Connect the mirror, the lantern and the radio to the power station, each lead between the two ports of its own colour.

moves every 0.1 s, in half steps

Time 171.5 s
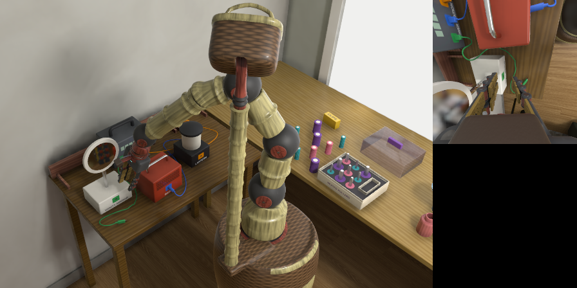C541 R421823568470594513560529426036e523690539

R482550436482526477500
R483550438482526477500
R483550442484526477500
R486552446486528478500
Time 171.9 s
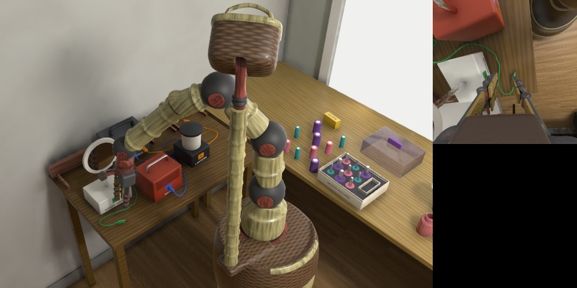C541 R417834555488599505548510413036e506696539

R487552450486530480500
R491552461489534484500
R495548472494534487500
R499530486497522492500
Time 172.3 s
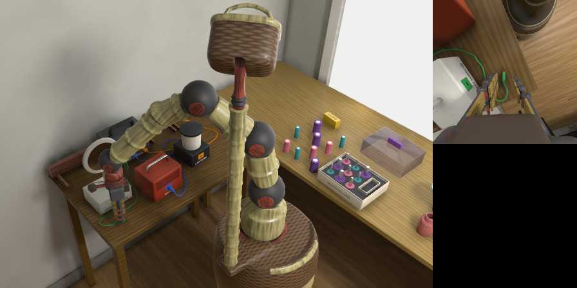C541 R415845548501600501527500404036e492703538

hold
hold
hold
R499504504500500502485e496518503
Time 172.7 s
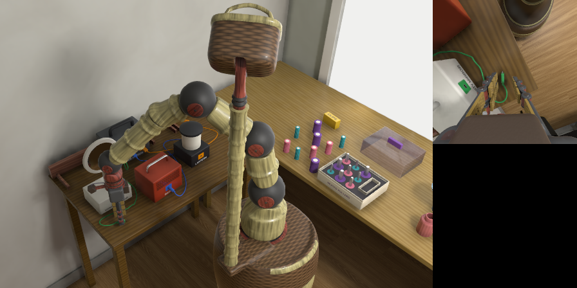C541 R415845548501600500526500403036e491704538

R497512507
R499520506500498500500
R498516502
R504518499
